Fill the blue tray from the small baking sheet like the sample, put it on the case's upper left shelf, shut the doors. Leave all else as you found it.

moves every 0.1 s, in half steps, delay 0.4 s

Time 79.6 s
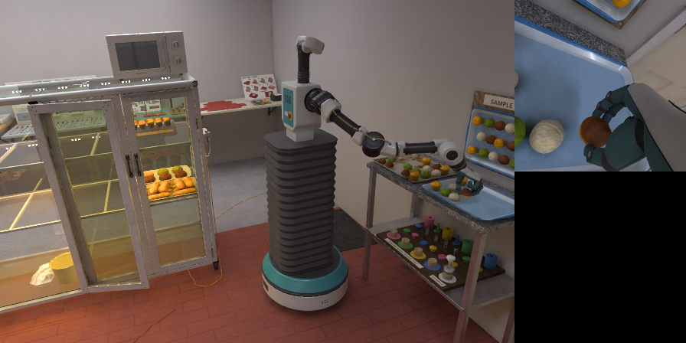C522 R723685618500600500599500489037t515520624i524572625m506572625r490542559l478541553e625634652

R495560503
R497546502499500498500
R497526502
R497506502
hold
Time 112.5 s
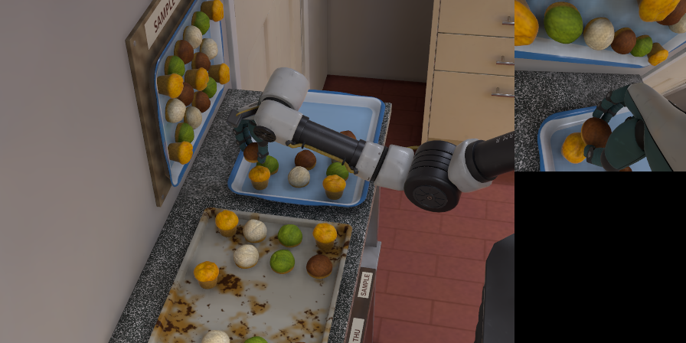C539 R486753583500600500442500582038t515520624i524572625m507573625r490541559l478541553e567722522

R509504515
hold
hold
R502496496
R502512496
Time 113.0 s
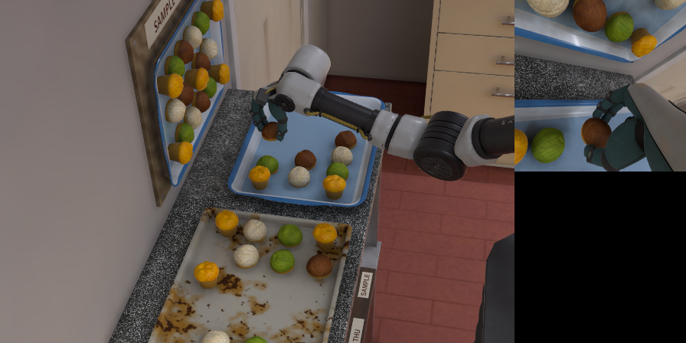C539 R493757600500600500436500577037t515520624i524572625m507573625r490541559l478541553e571718530

R502538496
R502554496500498500500
R501554498
R502538496
R502516496
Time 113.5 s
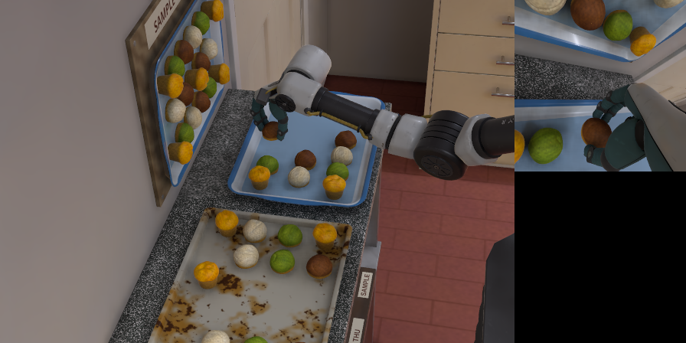C539 R494758600500600500436500577037t515520624i524572625m507573625r490541559l478541553e571719530

R502500496
hold
hold
Rt500504500i500499500
R501494498t500501500m500499500
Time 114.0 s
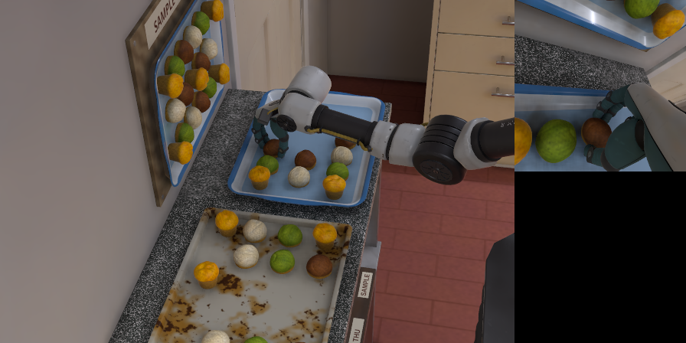C539 R493769600500600500436500576037t515520624i524572625m507573625r490541559l478541553e570719528

R501492498t500499500i500501500m500501500
R502486496t500497500i500503500m500504500
R503460497t500495500i500506500m500506500
R502432494t500492500i500508500m500508500r500500502l500499502
R492412473500504500500t500494500i500507500r500500503l500499504
R481416445500506500500r500500504
R467444415500510500500l501499504
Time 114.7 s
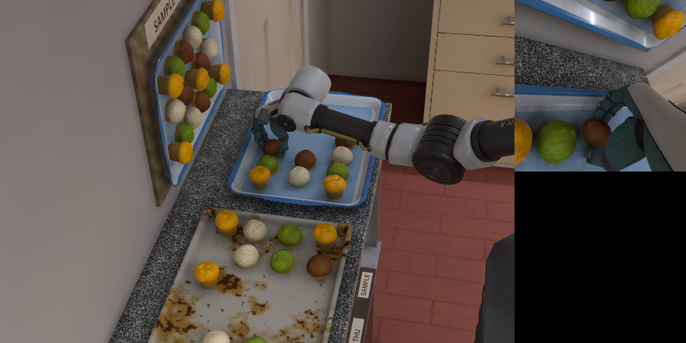C539 R493767600500600500435500576041t515518624i524574625m507575625r490541559l478541553e571719529

R462474398500514500500r500500502l501500502
R457492388500516500500r500500502
R457496388500514500500l500500501
R457498388500514500500r500499501
R457496388500514500500r500499501
